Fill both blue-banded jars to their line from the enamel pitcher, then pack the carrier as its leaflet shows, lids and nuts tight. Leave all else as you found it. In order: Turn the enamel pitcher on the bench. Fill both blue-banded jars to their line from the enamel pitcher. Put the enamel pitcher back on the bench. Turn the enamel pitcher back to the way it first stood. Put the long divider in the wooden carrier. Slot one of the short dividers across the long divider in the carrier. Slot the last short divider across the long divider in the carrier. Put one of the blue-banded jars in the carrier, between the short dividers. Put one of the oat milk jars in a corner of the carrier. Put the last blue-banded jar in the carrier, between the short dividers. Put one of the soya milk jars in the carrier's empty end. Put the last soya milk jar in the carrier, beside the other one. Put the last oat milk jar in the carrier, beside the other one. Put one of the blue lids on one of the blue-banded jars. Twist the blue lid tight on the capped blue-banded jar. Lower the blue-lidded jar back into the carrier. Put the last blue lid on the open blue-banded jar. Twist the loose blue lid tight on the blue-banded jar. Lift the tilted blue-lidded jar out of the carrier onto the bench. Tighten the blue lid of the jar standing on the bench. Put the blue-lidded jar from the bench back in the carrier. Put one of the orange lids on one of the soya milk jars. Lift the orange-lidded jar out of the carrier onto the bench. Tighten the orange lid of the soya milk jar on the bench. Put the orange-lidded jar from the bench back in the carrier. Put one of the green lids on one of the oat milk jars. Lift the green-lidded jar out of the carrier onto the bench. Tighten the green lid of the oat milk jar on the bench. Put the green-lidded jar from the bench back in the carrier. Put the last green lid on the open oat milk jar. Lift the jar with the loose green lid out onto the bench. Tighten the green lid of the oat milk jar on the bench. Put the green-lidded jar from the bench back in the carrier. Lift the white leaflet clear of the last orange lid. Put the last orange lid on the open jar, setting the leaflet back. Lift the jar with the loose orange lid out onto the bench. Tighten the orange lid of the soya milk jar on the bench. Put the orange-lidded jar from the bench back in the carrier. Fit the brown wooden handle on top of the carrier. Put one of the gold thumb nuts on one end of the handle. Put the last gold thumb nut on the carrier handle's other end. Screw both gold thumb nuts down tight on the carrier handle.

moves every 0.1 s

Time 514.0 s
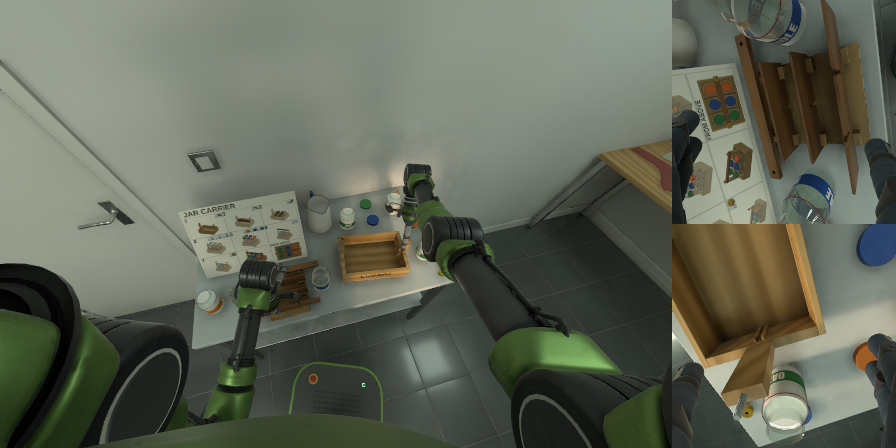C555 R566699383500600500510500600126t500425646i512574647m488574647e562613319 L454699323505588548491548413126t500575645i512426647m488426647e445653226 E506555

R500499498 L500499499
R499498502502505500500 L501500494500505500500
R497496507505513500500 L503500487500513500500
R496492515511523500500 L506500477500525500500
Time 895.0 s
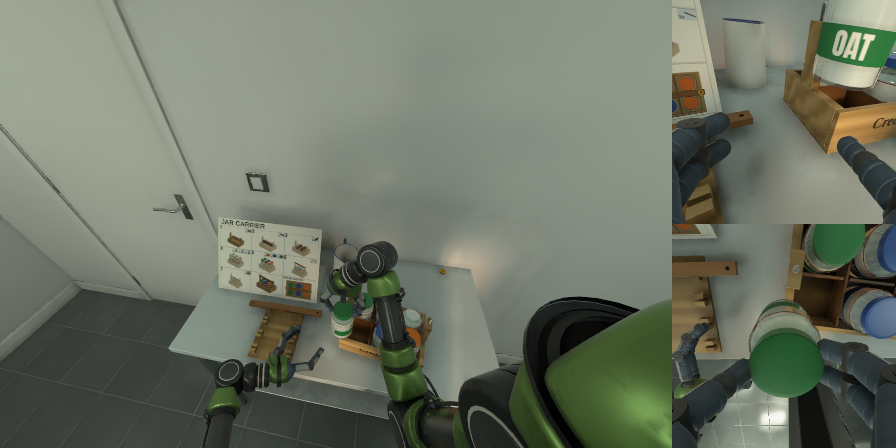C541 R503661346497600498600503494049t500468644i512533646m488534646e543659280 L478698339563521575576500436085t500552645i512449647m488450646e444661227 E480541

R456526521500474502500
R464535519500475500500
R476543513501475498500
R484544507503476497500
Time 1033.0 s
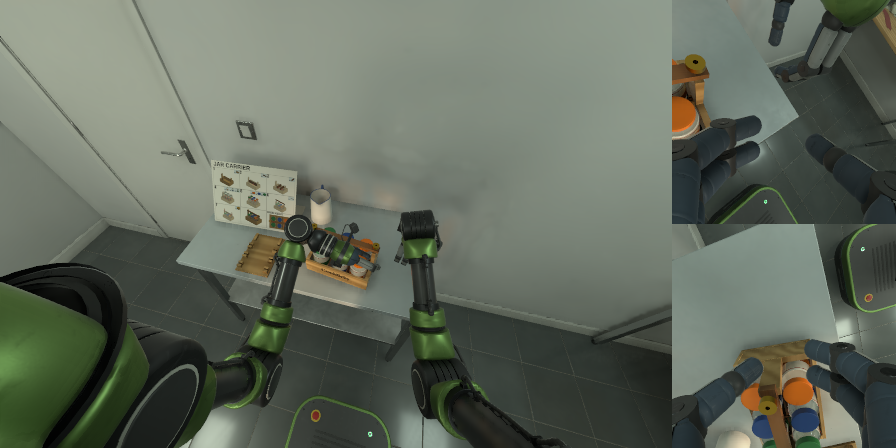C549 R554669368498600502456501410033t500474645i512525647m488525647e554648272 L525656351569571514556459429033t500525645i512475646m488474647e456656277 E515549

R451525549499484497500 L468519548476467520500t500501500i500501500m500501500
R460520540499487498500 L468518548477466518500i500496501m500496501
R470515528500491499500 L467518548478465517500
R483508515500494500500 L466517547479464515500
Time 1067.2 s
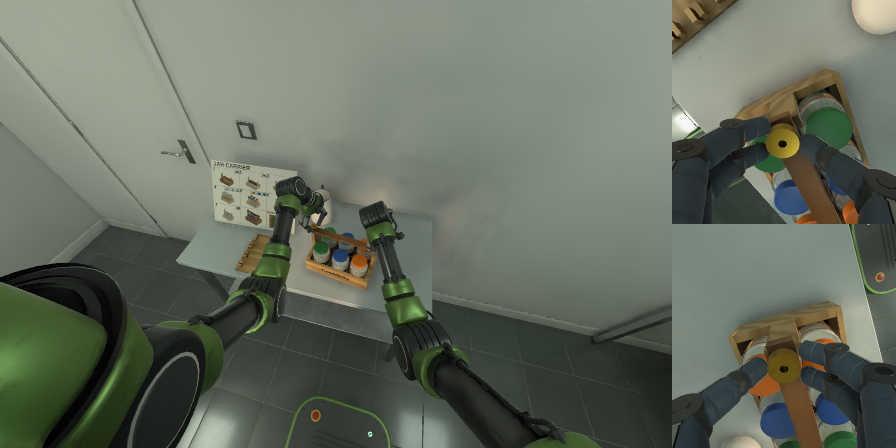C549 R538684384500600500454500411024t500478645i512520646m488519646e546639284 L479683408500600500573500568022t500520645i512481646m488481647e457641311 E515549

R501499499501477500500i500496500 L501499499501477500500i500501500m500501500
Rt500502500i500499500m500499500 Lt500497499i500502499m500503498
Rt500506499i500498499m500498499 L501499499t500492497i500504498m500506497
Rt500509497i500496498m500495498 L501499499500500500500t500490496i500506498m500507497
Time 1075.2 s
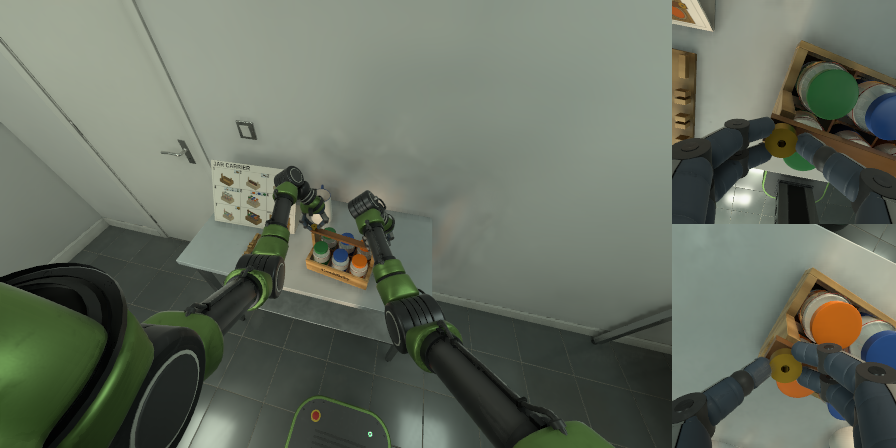C549 R538684384499600501401499487016t500482644i512514645m488516646e541627297 L479684408500600501598501479016t500517644i512484646m488484646e456629325 E515549

R502498497499545499500t500502500i500499500m500498500 L501498498499545500500t500498500i500502500m500502500
Rt500499500i500501500m500501500 Lt500501500i500499500m500499500
Rt500498500i500502500m500502500 L501499499499507500500t500502500i500498500m500498500
R501499498500502500500i500502500 Lt500502500i500497500m500498500
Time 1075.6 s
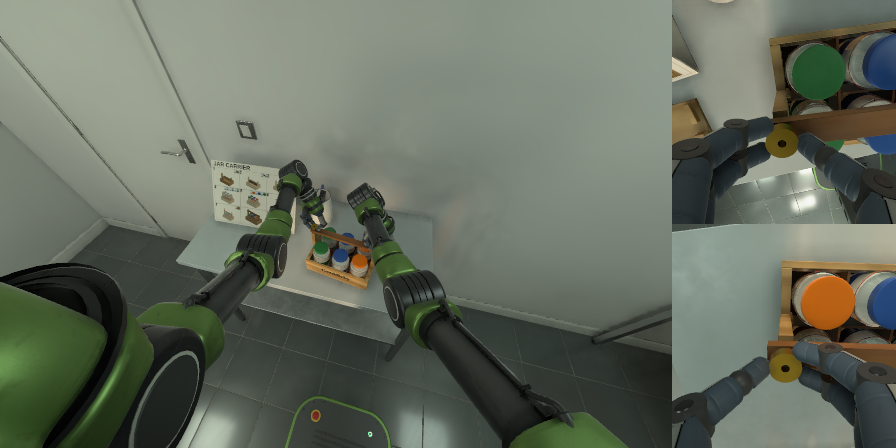C549 R538684384501600500403500526019t500481645i512516645m488518646e540618303 L480683408501600500582500443019t500519645i512483646m488482646e457621331 E515549

hold
R501499498
Lm500499499
R501499498500496500500 L500499498500497500500
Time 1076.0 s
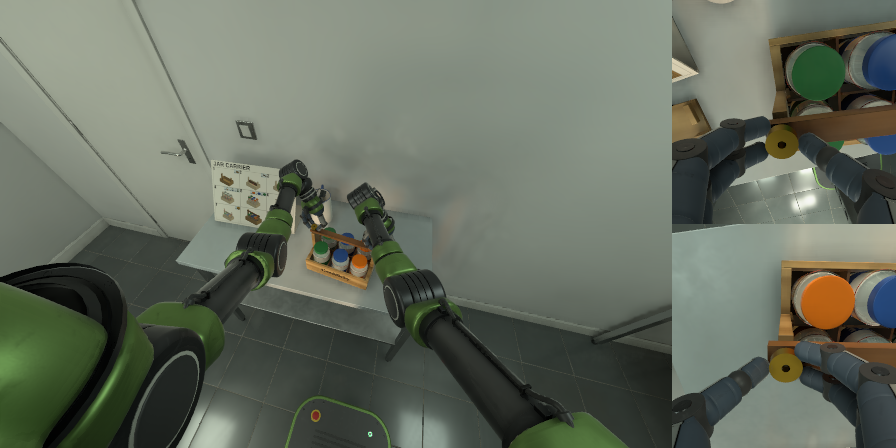C549 R538684384500600500404500527021t500480645i512517646m488519646e540618304 L480683408500600500582500443022t500520645i512481646m488481646e457621331 E515549

R501499498500478500500 L500499498500478500500
R501499498500457500500 L500499498500457500500
R501499498500441500500 L501499498500441500500t500501500
R501498498501435500500 L501498498501436500500
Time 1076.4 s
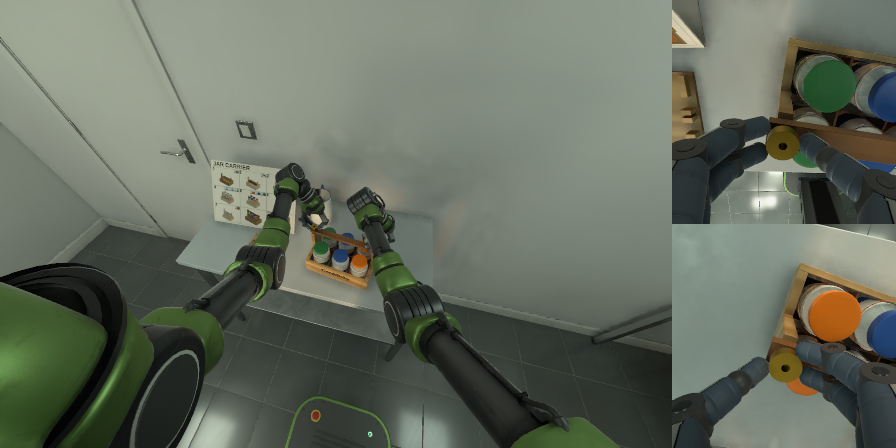C549 R538684384500600500401500488021t500480645i512517646m488519646e541627296 L479684408500600500598500478023t500520645i512481646m488480646e456628325 E515549

R501499498501434500500 L501498498501434500500
R501499498501434500500 L501499498500434500500i500499500m500499501
R501500499501434499500 L501499499500434500500t500501500
R501499500501438499500t500501499 L501499500501438500500i500498500m500499501
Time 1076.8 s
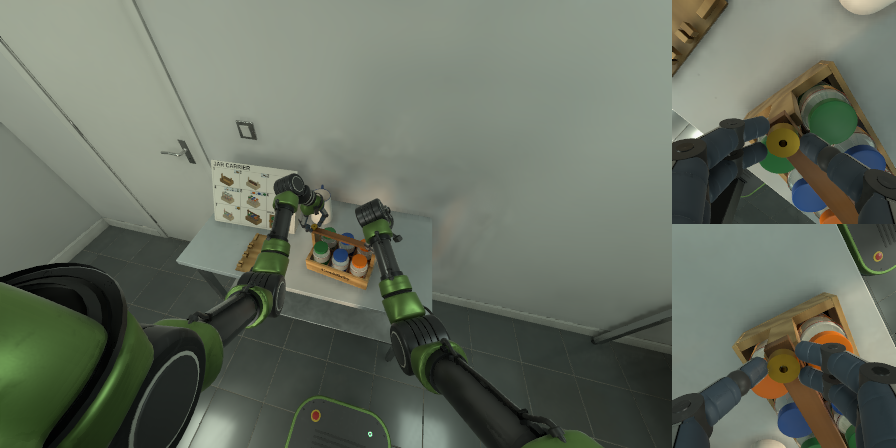C549 R538684384500600500439500421022t500479645i512517646m488519646e545638286 L479683408500600499584501554024t500521645i512480646m488479646e456639314 E515549

R501499500501456500500t500502499 L501499500501456500500t500501500m500499500
R501499499501477500500t500502499 L501499499501477500500
hold
hold
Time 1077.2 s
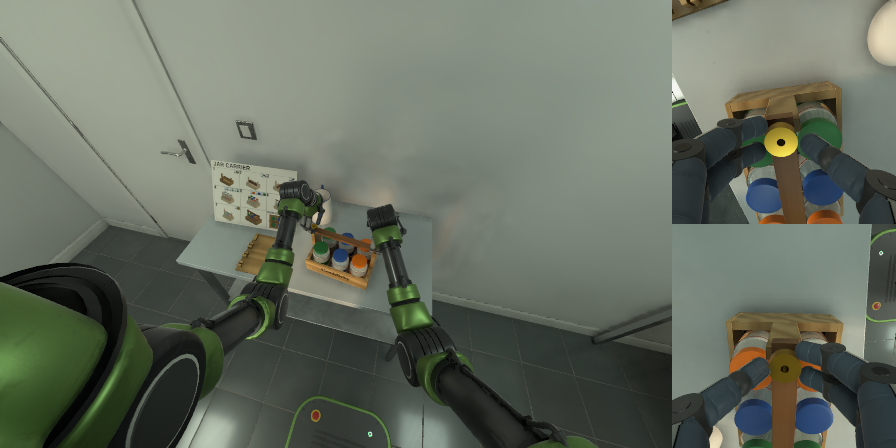C549 R538684384500600500473501404021t500480644i512517646m488519646e548641282 L479683409500600500558500582026t500522645i512479646m488479646e458642309 E515549

R500499499 L500499499501500500500
Lt500501500
hold
hold
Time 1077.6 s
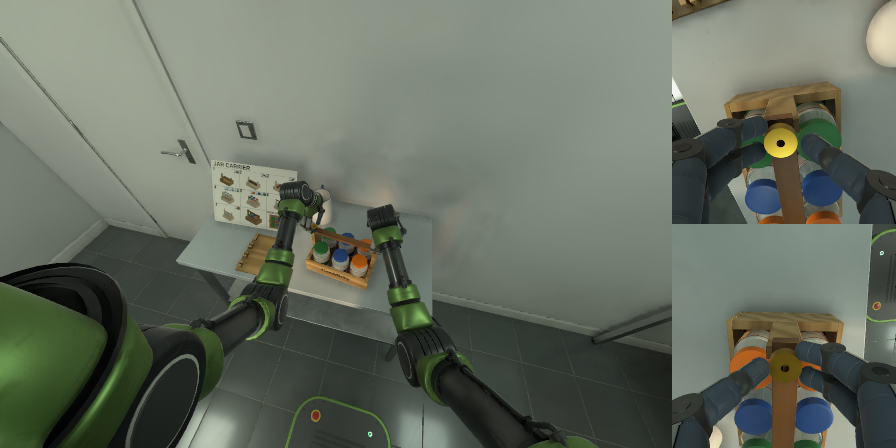C549 R538684384500600501473501404021t500480644i512517646m488519646e548641282 L479683409500600501558499582027t500523645i512479646m488479646e458642309 E515549

R501500498 L501500498
Rt500497501i500498501m500497500 Lt500497500i500504500m500504500
R501501498i500497501m500496500 Lt500490500
L500500498i500504500m500504500
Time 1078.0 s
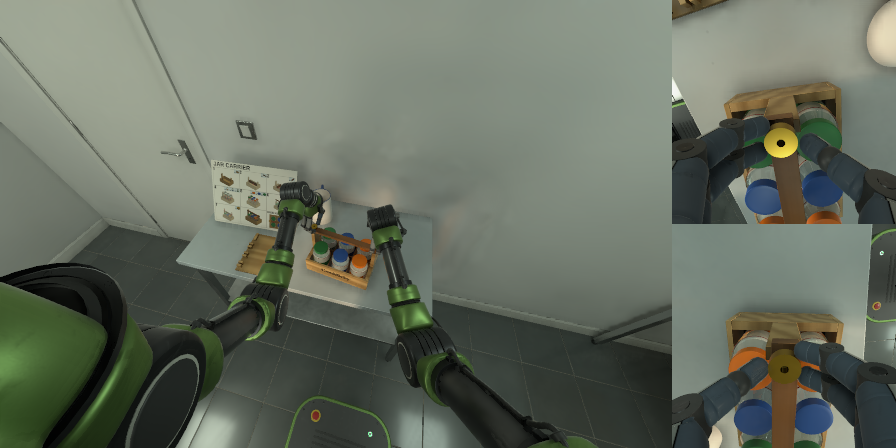C549 R538684384500600501473501404021t500479645i512516646m488517646e548641282 L480684409500600501558499582021t500520645i512481646m488481646e458642309 E515549

Rm500501500 Lt500496500i500505500m500504500
Rt500512496i500492497m500492497 Lt500501500i500500501m500501500
Rt500524489i500483492m500482492 Lt500487495i500509497m500509497
R500499499t500531483i500476487m500475488 Lt500474487i500518492m500517493
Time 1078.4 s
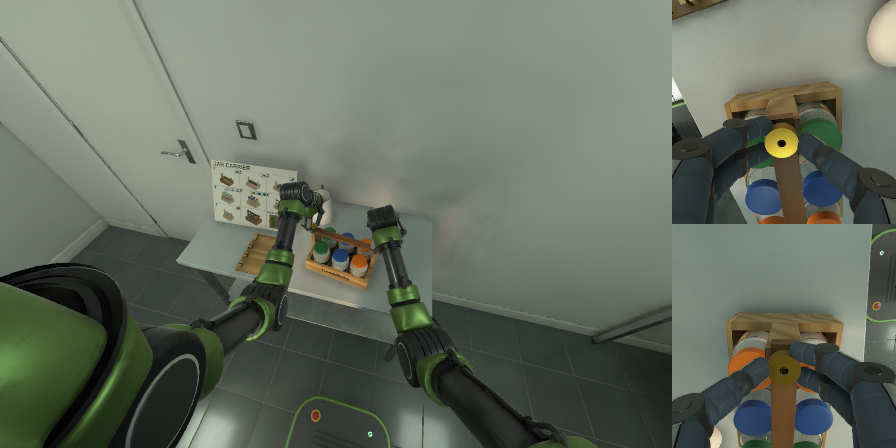C549 R538684384500600501473501404015t500482644i512513645m488515645e548641282 L479684409500600501558499582017t500517646i512483647m488483646e458642309 E515549

Rt500523488i500482491m500480491 Lt500466479i500525487m500524488
Rt500519492i500485493m500483493 Lt500468480i500524488m500523489
Rt500519492i500484493m500482493 L500498498t500469481i500525488m500523489
R500498498500502500500t500520492 L500498498500502500500t500469482
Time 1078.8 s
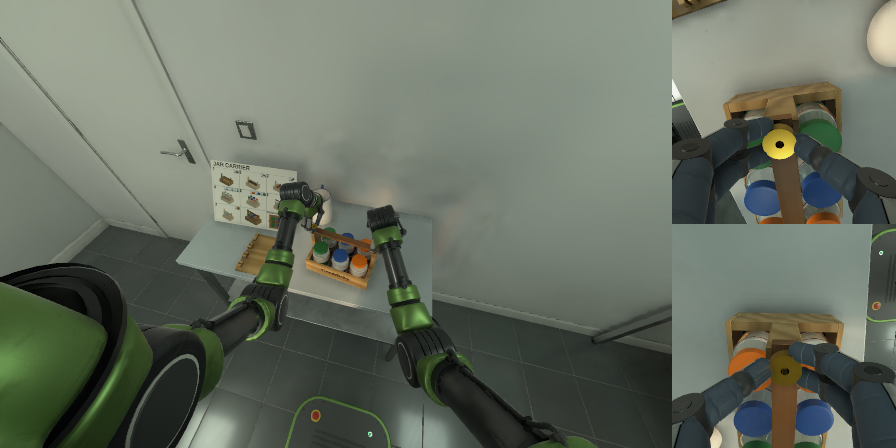C549 R538684384500600500473500404014t500483643i512512645m488515645e548641282 L479684408500600500558499582013t500514644i512484646m488485645e458642308 E515549

R500498498500512500500t500521491i500483493 L500498498500512500500
R501498498500524500500t500522490m500481492 L500498497500524500500
R501498498501533500500i500483492 L500498497500533500500
R501498498501537500500t500523489i500482492m500480491 L500498498500537500500
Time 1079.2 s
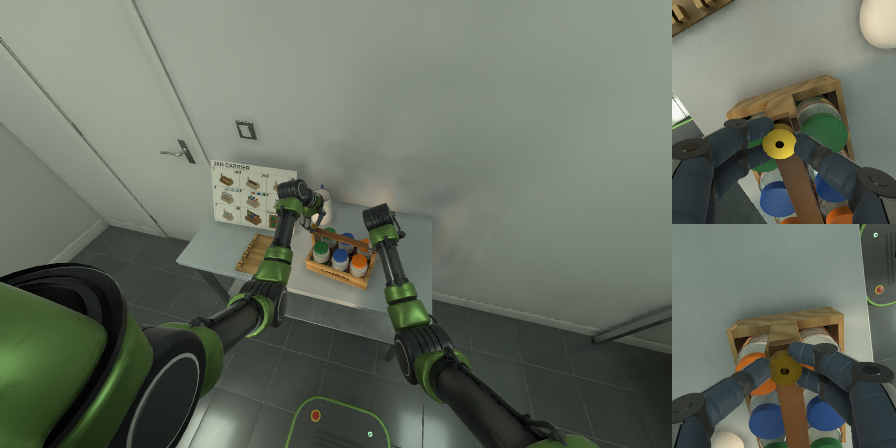C549 R538684384500600500453500412014t500483643i512512645m488515645e546640283 L479684408500600500574500567013t500514644i512484646m488485645e457641310 E515549

R501498498501538500500i500482491m500479491 L500498498500538500500
R501498499500538500500t500524488i500481491 L500498498500538500500
R501498499500537500500m500478490 L500498498500538499500
R501498499500537500500t500525488i500480491 L500498498500539499500
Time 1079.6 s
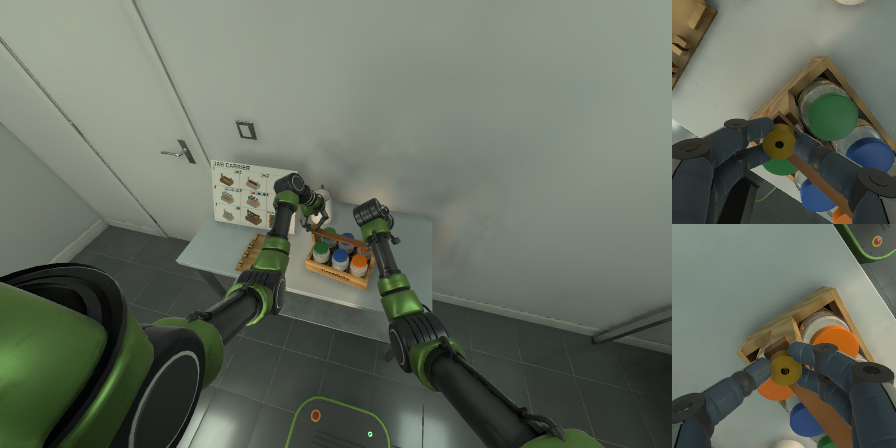C549 R538684384499600501419500441013t500483643i512512645m488515645e544635289 L480684408499600500596501529013t500514644i512484646m488485645e456636317 E515549

R501498498500537500500t500526487i500479490m500476489 L500497499500539499500
R501498498500536499500t500527486i500478489 L500498499500536500500
R501498498500525499500 L500497499500525500500
R501498499500513499500m500475488
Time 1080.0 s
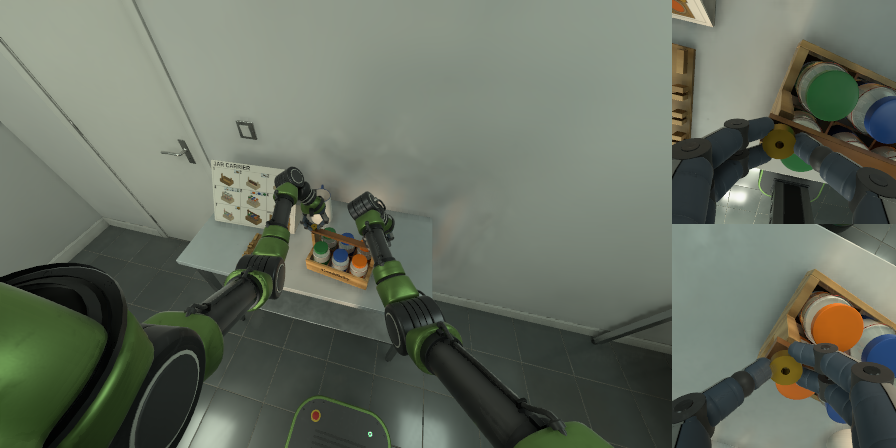C549 R538684384500600501402500478013t500483643i512512645m488515645e541629295 L480684408500600500599500488013t500514644i512484646m488485645e456631323 E515549

R501498499500504500500 L500497499501505499500
hold
hold
L500498500500500500500
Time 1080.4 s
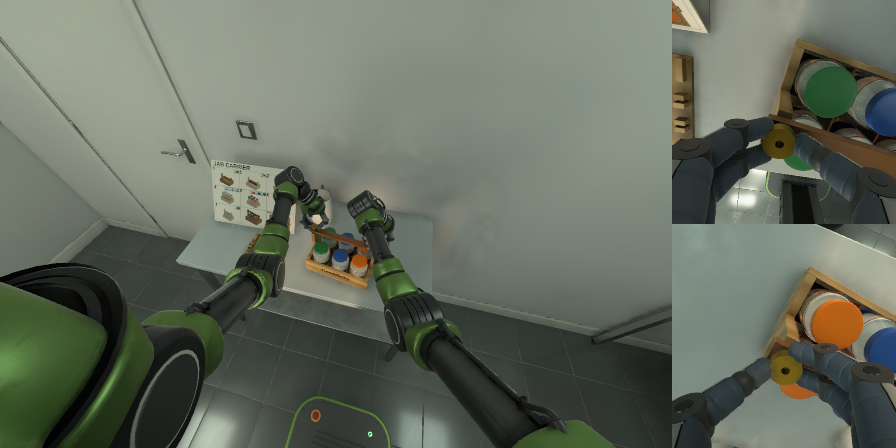C549 R538684384500600501402500482013t500483643i512512645m488515645e541628295 L480684408500600500599500484013t500514644i512484646m488485645e456630323 E515549

hold
hold
hold
hold
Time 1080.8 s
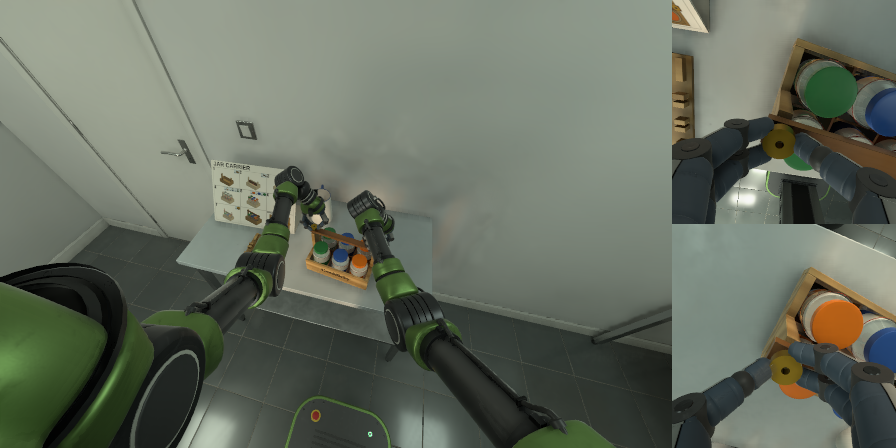C549 R538684384500600501402500482013t500483643i512512645m488515645e541628296 L480684408500600500599500484013t500514644i512484646m488485645e456630324 E515549

hold
Rt500521490i500483492m500481492 Lt500477488i500519492m500518493
Rt500507498i500494498m500493498 Lt500492497i500507498m500506498
Rt500499500i500501500m500501500 Lt500501500i500499500m500499500
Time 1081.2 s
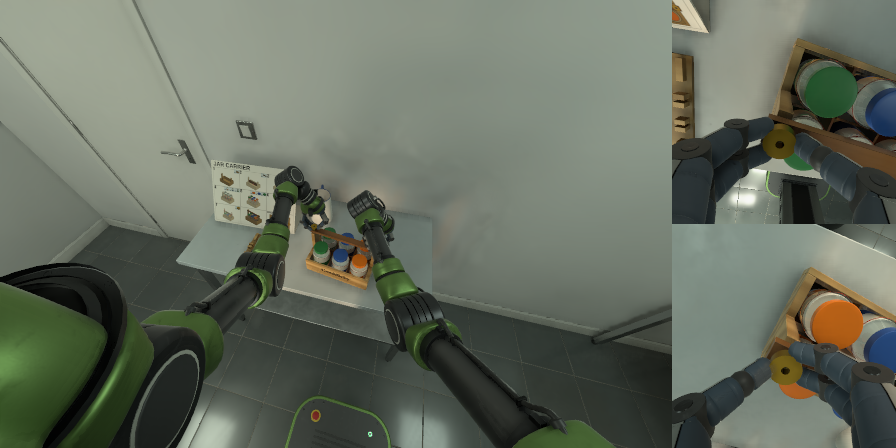C549 R538684384500600501402500482014t500483643i512513646m488515646e541628296 L480684408500600500599500484014t500515644i512484646m488484646e456630324 E515549

Rt500498500i500502500m500502500 Lt500502500i500498500m500498500
Rt500498500i500502500 Lt500502500i500497500m500497500
Rm500501499
R501499498 Li500498500
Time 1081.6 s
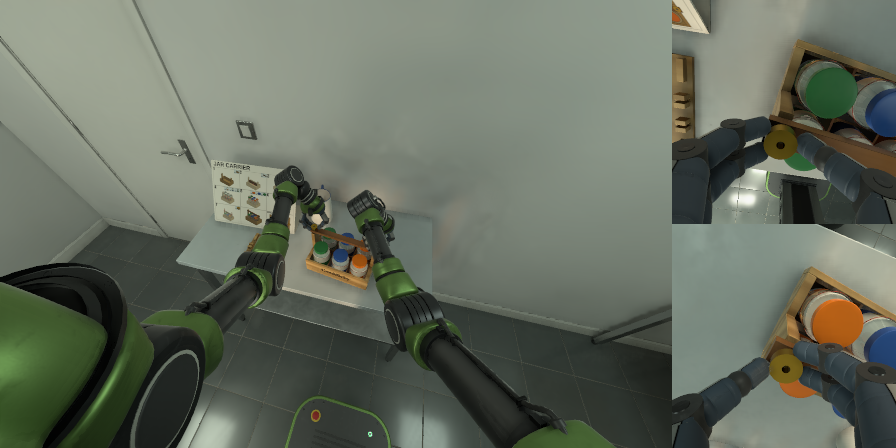C549 R538684384500600501402500482019t500480644i512516646m488518646e541628296 L480684408500600500599500484020t500518645i512481646m488481646e456630324 E515549

Rt500501499i500499499 Li500499500
R501499498500497500500t500502499 L501498498500497500500
R501499498500479500500m500499500 L500498498500479500500
R500499499500458500500 L500499498500458500500m500500499
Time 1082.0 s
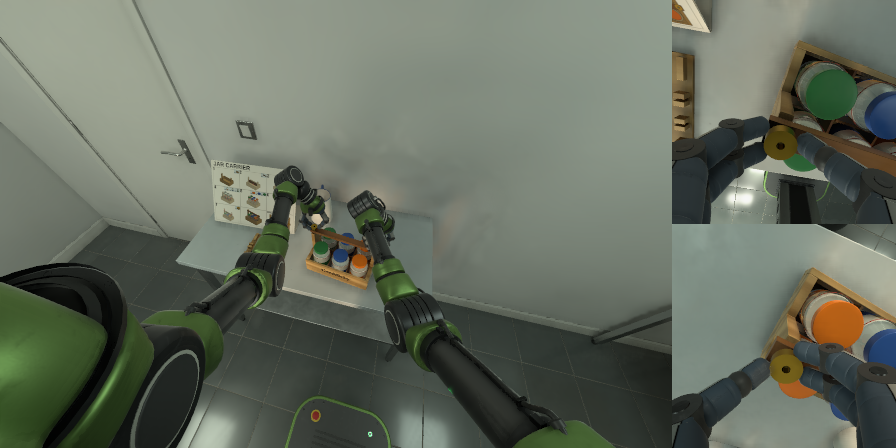C549 R538684384500600500403500476019t500481643i512516646m488518645e542629294 L480684408500600500600500490021t500518645i512480646m488480646e456631323 E515549

R500499498500442500500t500502500i500498499 L500499498500442500500
R501499498500440500500t500500501m500498500 L501498498500440500500t500502501i500503501m500502501
R501499499501457500500t500512496i500489496m500490497 L501498499501457500500i500504500m500507501
Rt500524489i500481492m500482493 L501499499i500505500m500504501
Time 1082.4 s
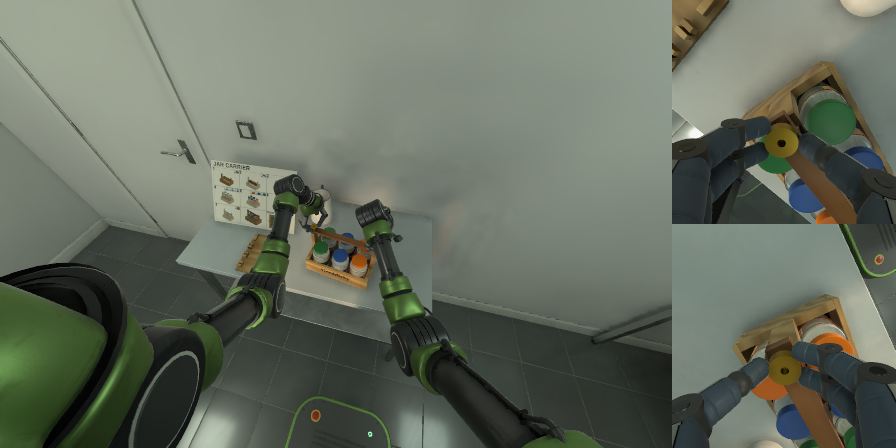C549 R538684384500600500437500422017t500481644i512513644m488517645e545638286 L479684408500600500585500552021t500520645i512482647m488482646e456639314 E515549

R500500500501493500500t500528485i500479491m500478490 Li500505500m500504500
Rt500522489i500485493m500482492 Lt500493497i500505498m500504498
Rt500520491i500486494m500483493 L501499499500500500500t500480491i500514494m500514494
Rt500523489i500483493m500480492 Lt500470484i500523489m500523489
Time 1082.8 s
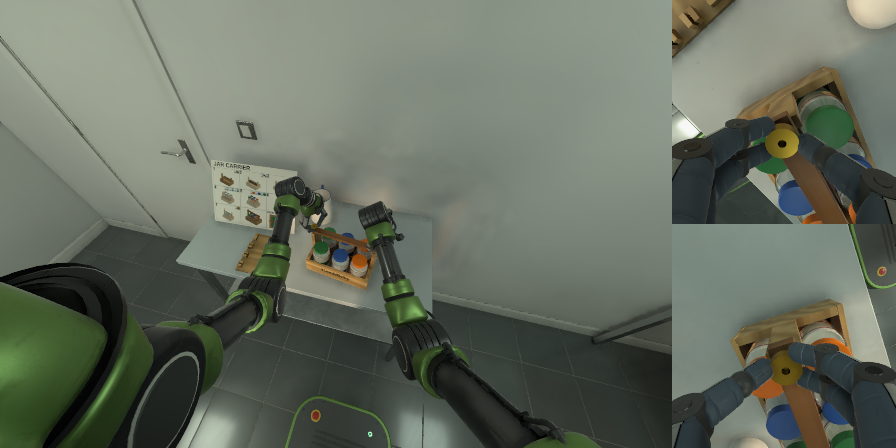C549 R539684384500600500442500418013t500483643i512512644m488516645e546639285 L479684408500600500582500557015t500517644i512484646m488485646e456640312 E515549

Rt500526487i500481492m500478491 Lt500470483i500525488m500524488
Rt500527486i500479491m500477490
Lt500472485i500525488m500524489
R500499498500502500500 L500498498501502500500
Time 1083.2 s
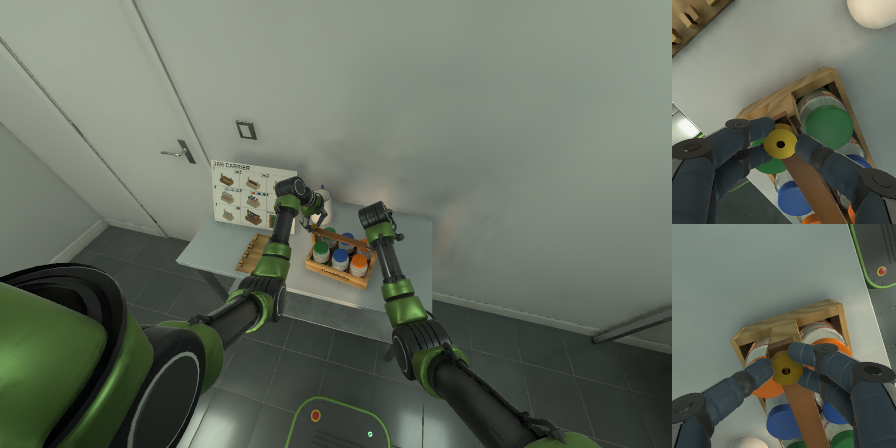C549 R538684384500600500442500418013t500484643i512512644m488516645e546639285 L479684408500600500582500557013t500515643i512485646m488485645e456640312 E515549

R500499498500510500500 L500498498500510500500
R500499498500519500500 L500498498500519500500
R500499498501526500500 L501498498500526500500
R500499499501529500500 L501498498500529499500
